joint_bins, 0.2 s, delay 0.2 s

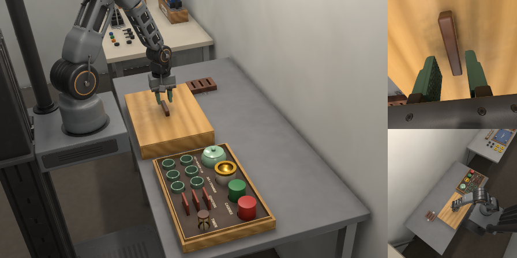R joints -29 30 127 1 23 121, 366 169 912, -1 0 -100, -100 5 1, 34. Torso joints 581. Base. Camera 63 -1280 1725, 23 81 -55, 95 -32 -7

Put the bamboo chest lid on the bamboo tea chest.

129 136 126 128 122 127 91 128 128 128 128
